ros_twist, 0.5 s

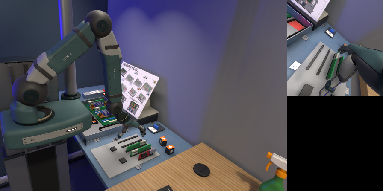R 103 416 921, -1 -7 -100, 14 99 -7, 96, tips 15 -29 113, 22 122 114, 4 123 114. Base. Camera 806 -75 1548, -72 57 -40, 59 80 9

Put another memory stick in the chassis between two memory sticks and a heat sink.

twist: {linear: {x: 0.106, y: 0.052, z: -0.036}, angular: {x: 0.08, y: -0.27, z: 0.17}}
gripper: {position: 0.096}
thumb: {thumb_x: 0.000, thumb_y: 0.000, thumb_z: 0.000}
index: {index_x: 0.000, index_y: 0.000, index_z: 0.000}
middle: {middle_x: 0.000, middle_y: 0.000, middle_z: 0.000}
cmd_vel: {linear: {x: 0.000, y: 0.000}, angular: {z: 0.002}}
